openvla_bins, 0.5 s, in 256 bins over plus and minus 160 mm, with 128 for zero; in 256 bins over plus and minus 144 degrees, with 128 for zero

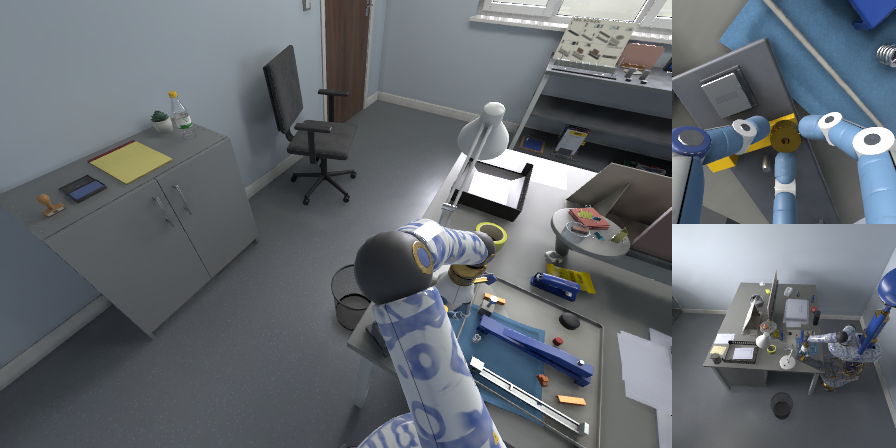R 294 227 777, 1 70 71, -35 67 -65, 27, tips 0 -21 146, 19 11 146, -18 12 146. Base. Head 31 46. Camera 764, 0 -70 -72

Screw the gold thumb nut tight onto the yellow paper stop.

128 126 126 128 110 110 57 128 126 129 129 129 128 126 128 129 128 128 128 128 128
